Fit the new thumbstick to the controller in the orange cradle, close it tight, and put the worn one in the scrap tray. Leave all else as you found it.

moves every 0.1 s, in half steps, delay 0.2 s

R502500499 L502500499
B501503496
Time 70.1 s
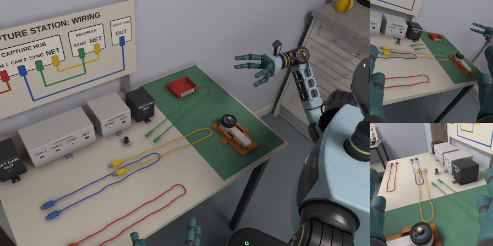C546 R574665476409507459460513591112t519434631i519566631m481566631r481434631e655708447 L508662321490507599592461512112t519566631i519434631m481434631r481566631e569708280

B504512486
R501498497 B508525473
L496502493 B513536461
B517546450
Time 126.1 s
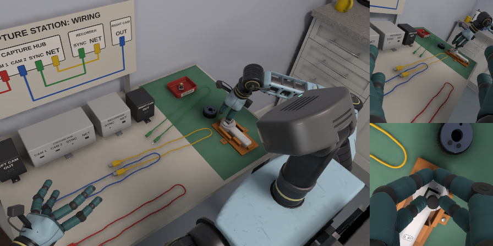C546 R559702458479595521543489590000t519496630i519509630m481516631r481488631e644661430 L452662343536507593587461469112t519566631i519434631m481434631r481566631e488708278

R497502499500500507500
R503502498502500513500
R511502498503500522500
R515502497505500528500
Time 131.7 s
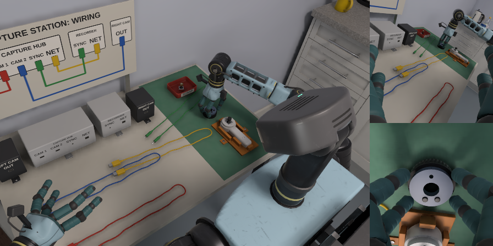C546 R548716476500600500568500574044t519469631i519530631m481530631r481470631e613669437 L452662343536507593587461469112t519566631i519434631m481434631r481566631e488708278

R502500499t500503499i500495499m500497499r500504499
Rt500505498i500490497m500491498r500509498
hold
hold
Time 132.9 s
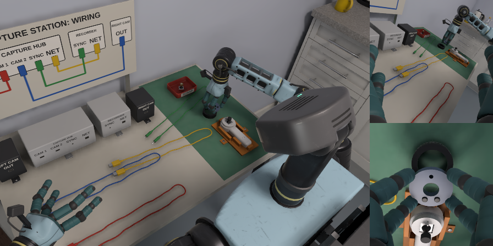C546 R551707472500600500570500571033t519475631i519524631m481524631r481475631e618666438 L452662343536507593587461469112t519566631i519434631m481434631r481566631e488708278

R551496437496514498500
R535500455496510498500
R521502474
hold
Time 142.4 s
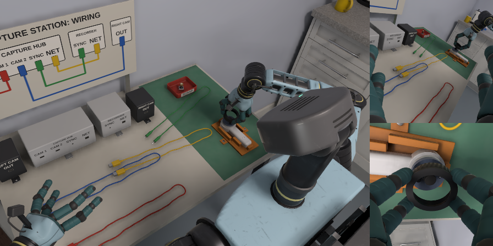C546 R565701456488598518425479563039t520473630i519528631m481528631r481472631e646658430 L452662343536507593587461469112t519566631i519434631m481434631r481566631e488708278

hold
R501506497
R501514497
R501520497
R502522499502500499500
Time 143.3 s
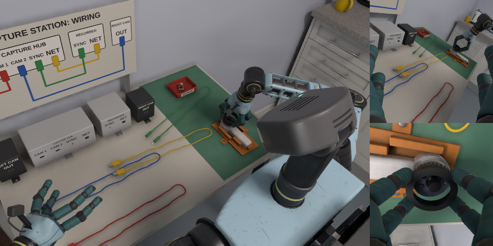C546 R565705455488598518425479562039t520473630i519528631m481528631r481472631e646659429 L452662343536507593587461469112t519566631i519434631m481434631r481566631e488708278

R496502505
R496502505496500498500
R498502504491500494500
R498504504485500488500
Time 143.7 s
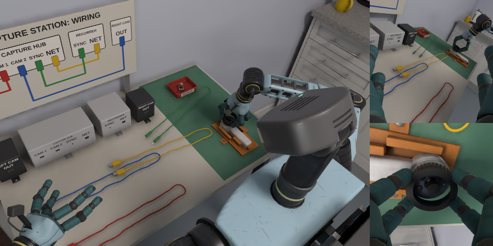C546 R565706456488598518425479562039t519473630i519528631m481528631r481472631e646659430 L452662343536507593587461469112t519566631i519434631m481434631r481566631e488708278

R497506502481500486500
R498508501481500486500
R500510500484500487500
R502508499488500489500
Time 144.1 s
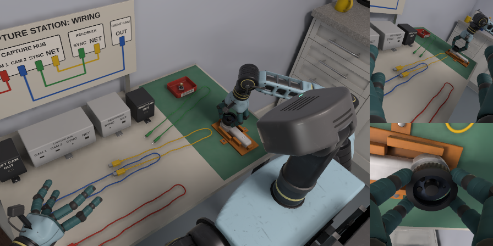C546 R564707457494599510424489564039t519473630i519528631m481528631r481472631e642661431 L452662343536507593587461469112t519566631i519434631m481434631r481566631e488708278

R502506499
hold
R502502499499500498500
hold
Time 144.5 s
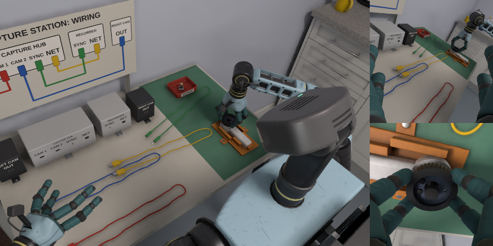C546 R564709457500600503423498564039t519473630i519528631m481528631r481473630e637662433 L452662343536507593587461469112t519566631i519434631m481434631r481566631e488708278

Ri501457477m501457477r501542478
Ri501457477m501457477r501542478
R502500499501524502500i501457477m501457477r501542478
R502502499499564503500i501457477m501457477r501542478
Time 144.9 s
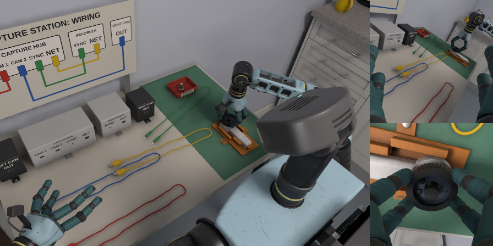C546 R564709457500600502423499564039t519473630i519528631m481528631r481472630e637663433 L452662343536507593587461469112t519566631i519434631m481434631r481566631e488708278

R502502499501604504500i501457477m501457477r501542478
R502502499501626504500i501457477m501457477r501542478
R502502499501636504500i501457477m501457477r501542478
R502502499501638504500i501457477m501457477r501542478
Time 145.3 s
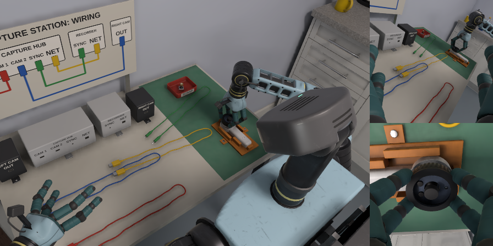C546 R564709457500600502451498587039t519473630i519528631m481528631r481473630e637663433 L452662343536507593587461469112t519566631i519434631m481434631r481566631e488708278

R502500499501640504500t499526491i501457478m501457478r501542479
R502500499501640504500i501457478m501457478r501542479
R502500499501640504500i501457477m501457477r501542478
R502500499502640503500i501457478m501457477r501542479
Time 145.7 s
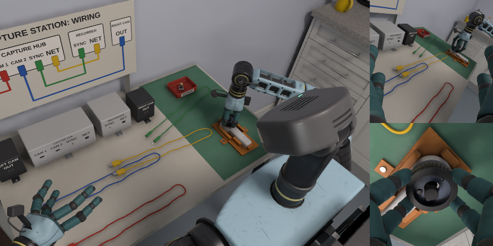C546 R564709457500600502526498596039t519473630i519528631m481528631r481473630e637664433 L452662343536507593587461469112t519566631i519434631m481434631r481566631e488708278

R502500499502640503500i501457478m501457477r501542479
R502500499502640503500i501457477m501457477r501542478
R501500497501638504500i501457477m501457477r501542478
R501500497501638504500i501457477m501457477r501542478
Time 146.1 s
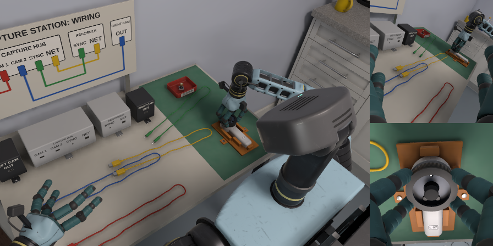C546 R564709457500600502582498558039t519473630i519528631m481528631r481472630e636665433 L452662343536507593587461469112t519566631i519434631m481434631r481566631e488708278

R501500497501638504500i501457477m501457477r501542478
R502500499502640503500i501457477m501457477r501542478
R502500499502640503500i501457477m501457477r501542478
R502500499502640503500i501457477m501457477r501542478
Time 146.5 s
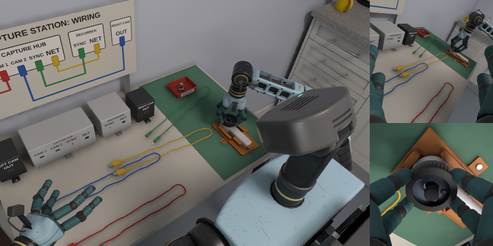C546 R564709457500600502596500474039t519473630i519528631m481528630r481472630e636666433 L452662343536507593587461469112t519566631i519434631m481434631r481566631e488708278

R502502499501638504500i501458477m501458477r501542478
R502500499501638504500t499527490i501458478m501458478r501542479
R502500499502638503500i501458478m501458477r501542478
R502500499502640503500i501458478m501458478r501542478
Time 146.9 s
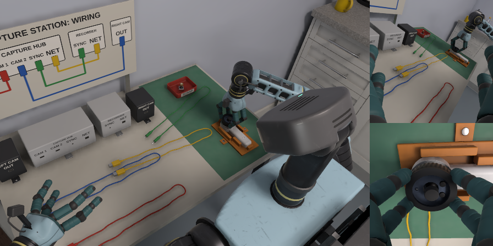C546 R564709457500600502558501418039t519472630i519528630m481528630r481472630e636668433 L452662343536507593587461469112t519566631i519434631m481434631r481566631e488708278

R502500499502640503500i501458478m501458478r501543478
R502500499501640504500i501458478m501458477r501542478
R502500499501638504500i501458478m501458477r501542478
R502500499501638504500i501458478m501458477r501542478
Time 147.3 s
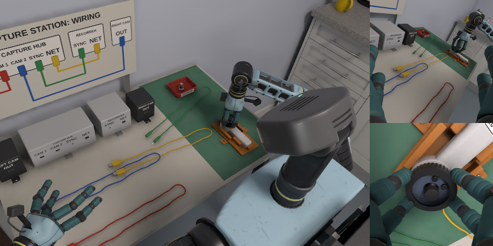C546 R564709457500600502473502404039t519472630i519528630m481528630r481472631e635669432 L452662343536507593587461469112t519566631i519434631m481434631r481566631e488708278

R502500499502626503500i501458478m501458477r501542478
R502500499501606502500i501458478m501458477r501542478
R502500499501576502500t500514496i501477492m501476492r501524492
R502500499499544503500t500499500i500499500m500499500r500499500
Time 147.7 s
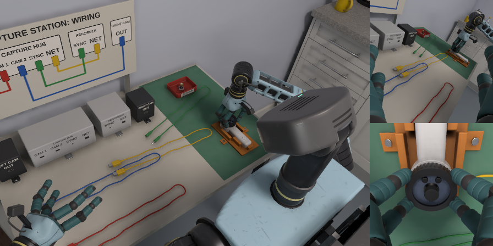C546 R564709457500600503415501448039t519472630i519528630m481528630r481472631e635671432 L452662343536507593587461469112t519566631i519434631m481434631r481566631e488708278

Rt500498500i500502500m500502500r500498500
Rt500496500i500504500m500504500r500497500
R502500499500502500500t499494500i500506500m500506500r500495500
Rt499494500i500507500m500506500r500494500
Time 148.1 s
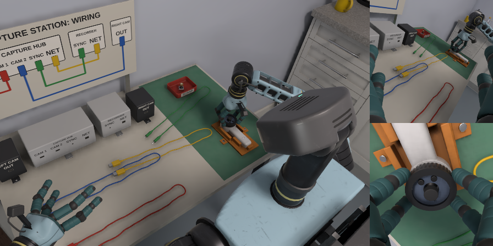C546 R564709457500600502404500471044t519470630i519530630m481530631r481469631e635672432 L452662343536507593587461469112t519566631i519434631m481434631r481566631e488708278

Ri500504500
Rm500502500r500498500
R501498497500492500500t500500501i500500501
R501498497497476499500
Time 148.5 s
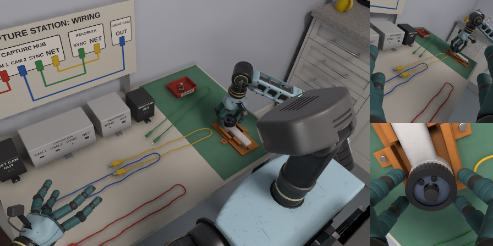C546 R564709457500600502404500472056t519464630i519536630m481536631r481464631e635672432 L452662343536507593587461469112t519566631i519434631m481434631r481566631e488708278

R502498499494446499500
R500500500496410498500
R500500500497382499500
R502498499500366500500
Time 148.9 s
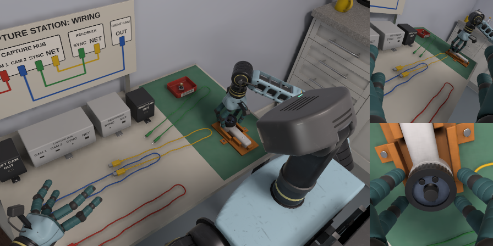C546 R564709457500600500411500455056t519464631i519536631m481536631r481464631e635671432 L452662343536507593587461469112t519566631i519434631m481434631r481566631e488708278

R502498499500360500500
R502498499501358502500
R502498499501358502500
R502500499500358500500
